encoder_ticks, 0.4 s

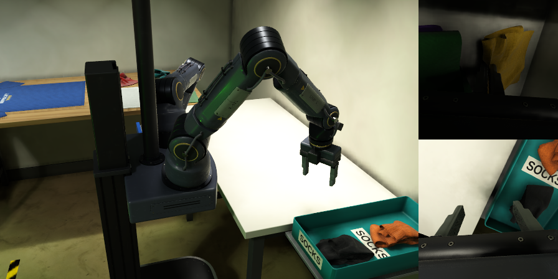R joints 25 25 20 110 -35 40 -13, 455 -269 962, 15 8 -98, 50 -87 1, 81. L joints 57 73 -31 95 56 42 -120, 133 407 632, 0 -52 -85, 0 -85 52, 2. Torso joints 565. Base. Camera -147 -1109 1568, 25 86 -44, 96 -28 1
2330,2337,2271,3295,1646,2509,1899,81,2692,2882,1692,3124,2680,2531,680,2,565,0,0,2048

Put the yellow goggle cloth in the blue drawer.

2330,2337,2271,3295,1646,2509,1899,81,2691,2873,1686,3124,2670,2544,687,0,565,0,0,2048
